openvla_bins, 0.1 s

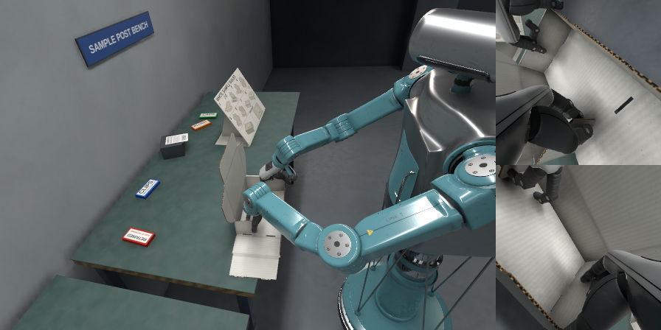R 106 74 1111, 34 53 78, -94 12 32, 68, tips 16 -12 123, 11 98 125, 6 43 74. L 11 228 975, -19 90 39, -3 39 -92, 18, tips 26 -48 120, 22 -61 124, 2 -102 126. Base. Camera 1604, -10 -79 -61

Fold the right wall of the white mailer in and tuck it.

127 125 128 119 127 136 183 128 128 128 129 130 127 128 128 128 128 128 128 128 128 128 10 128 128 128 128 128 128 128 128 128 128 128 128
